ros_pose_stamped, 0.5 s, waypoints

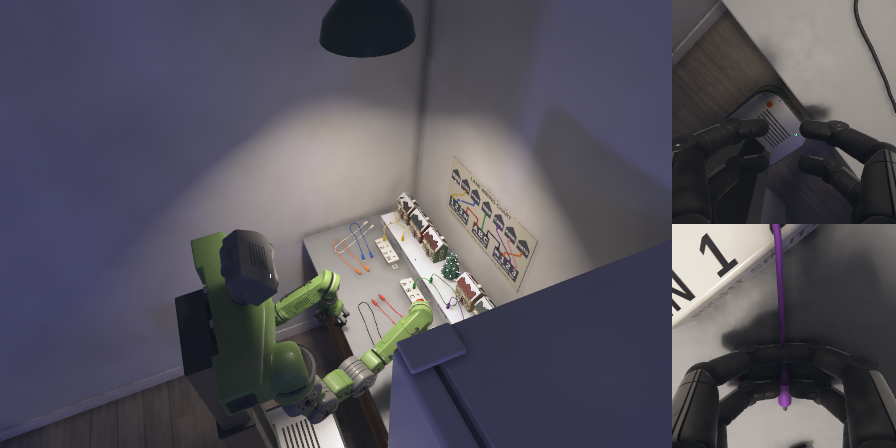R 561 -25 -3, 1 0 -100, -53 -85 0, 0, tips 18 -5 129, 18 4 129, -18 11 129, -18 -11 129. L 302 190 52, 0 0 -100, 77 -64 -1, 25, tips 18 20 131, 18 -21 131, -18 -21 131, -18 21 130. Base. Camera 81 -713 1532, 20 67 -71, 93 -35 -7
right_pose: {position: {x: 0.5613, y: -0.0247, z: -0.0029}, orientation: {x: -0.961, y: 0.278, z: -0.003, w: 0.001}}
right_gripper: {position: 0.0000}
right_thumb: {thumb_x: 0.0177, thumb_y: -0.0050, thumb_z: 0.1292}
right_index: {index_x: 0.0184, index_y: 0.0041, index_z: 0.1292}
right_middle: {middle_x: -0.0184, middle_y: 0.0110, middle_z: 0.1290}
right_ring: {ring_x: -0.0184, ring_y: -0.0107, ring_z: 0.1290}
left_pose: {position: {x: 0.3023, y: 0.1898, z: 0.0522}, orientation: {x: -0.905, y: -0.426, z: 0.001, w: 0.003}}
left_gripper: {position: 0.0248}
left_thumb: {thumb_x: 0.0181, thumb_y: 0.0202, thumb_z: 0.1305}
left_index: {index_x: 0.0184, index_y: -0.0205, index_z: 0.1307}
left_middle: {middle_x: -0.0184, middle_y: -0.0207, middle_z: 0.1305}
left_ring: {ring_x: -0.0184, ring_y: 0.0208, ring_z: 0.1303}
base: {forward: 0.0000, left: 0.0000, turn_left: 0.000}

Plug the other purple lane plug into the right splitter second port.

right_pose: {position: {x: 0.5807, y: -0.0324, z: 0.1093}, orientation: {x: -0.961, y: 0.270, z: -0.064, w: -0.017}}
right_thumb: {thumb_x: 0.0182, thumb_y: 0.0114, thumb_z: 0.1157}
right_index: {index_x: 0.0184, index_y: -0.0221, index_z: 0.1069}
right_middle: {middle_x: -0.0184, middle_y: -0.0156, middle_z: 0.1098}
right_ring: {ring_x: -0.0184, ring_y: 0.0163, ring_z: 0.1089}
left_pose: {position: {x: 0.3023, y: 0.1897, z: 0.0522}, orientation: {x: -0.905, y: -0.426, z: 0.001, w: 0.003}}
left_gripper: {position: 0.0252}
left_index: {index_x: 0.0184, index_y: -0.0207, index_z: 0.1308}
left_middle: {middle_x: -0.0184, middle_y: -0.0211, middle_z: 0.1304}
left_ring: {ring_x: -0.0184, ring_y: 0.0211, ring_z: 0.1302}
